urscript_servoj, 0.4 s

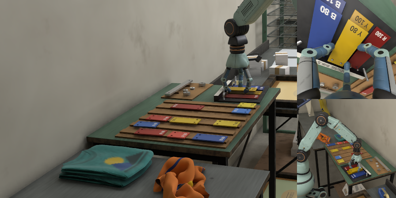R joints 27 15 105 7 50 -126, 399 -208 29, -1 0 -100, -8 100 0, 64, tips 0 -42 147, 33 20 146, -33 20 146. Torso joints 130. Base. Camera -177 1688 559, 45 -85 -27, -89 -45 -7
servoj([0.4765, 0.2614, 1.8345, 0.1150, 0.8686, -2.1976])
rq_move(141)
set_thumb([0.000, -0.042, 0.147])
set_index([0.033, 0.020, 0.146])
set_middle([-0.033, 0.020, 0.146])
set_torso([0.130])
set_base([0.000, 0.000, 0.0000])

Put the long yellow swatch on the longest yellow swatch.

servoj([0.4761, 0.2643, 1.8367, 0.1153, 0.8633, -2.1981])
set_thumb([0.000, -0.043, 0.147])
set_index([0.034, 0.021, 0.147])
set_middle([-0.034, 0.020, 0.146])
set_base([0.000, 0.000, 0.0001])
